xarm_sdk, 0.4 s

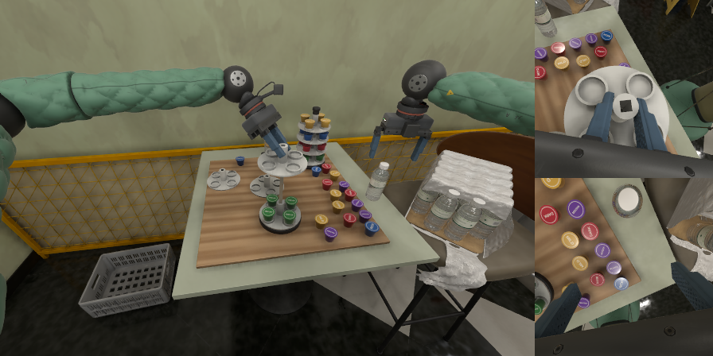R 754 -285 242, 0 0 -100, 0 -100 0, 110. L 669 41 281, -23 -63 -75, -94 34 0, 25. Base. Camera 149 11 566, 80 11 -59, 14 -99 0
right.set_servo_cartesian([753.9, -285.3, 242.1, 180.0, 0.1, 0.0])
right.set_gripper_position(850)
left.set_servo_cartesian([668.7, 40.5, 280.6, -179.9, -41.8, -109.9])
left.set_gripper_position(194)
base.move(0.0, 0.0, 0.0)

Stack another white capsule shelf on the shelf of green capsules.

right.set_servo_cartesian([754.2, -285.1, 242.0, 179.9, 0.1, 0.0])
left.set_servo_cartesian([669.1, 40.6, 215.6, -179.9, -41.8, -109.8])
left.set_gripper_position(166)
base.move(0.1, 0.0, 0.0)
